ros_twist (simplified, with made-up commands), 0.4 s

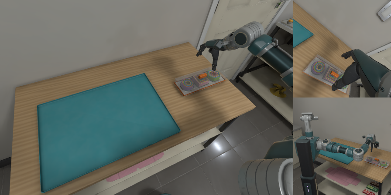R 370 -637 1015, 1 -2 -100, 90 -43 2, 96, tips 15 -11 123, 24 103 125, 6 104 126, -10 39 65, -22 39 59. Base. Camera 231 10 1493, 36 -47 -80, -77 -64 3

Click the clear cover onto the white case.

twist: {linear: {x: 0.013, y: 0.110, z: 0.012}, angular: {x: 0.03, y: 0.00, z: 0.00}}
gripper: {position: 0.096}
thumb: {thumb_x: 0.000, thumb_y: 0.000, thumb_z: 0.000}
index: {index_x: 0.000, index_y: 0.004, index_z: -0.001}
middle: {middle_x: 0.000, middle_y: 0.000, middle_z: 0.000}
ring: {ring_x: 0.000, ring_y: 0.000, ring_z: 0.000}
little: {little_x: 0.000, little_y: 0.000, little_z: 0.000}
cmd_vel: {linear: {x: 0.000, y: 0.000}, angular: {z: 0.000}}
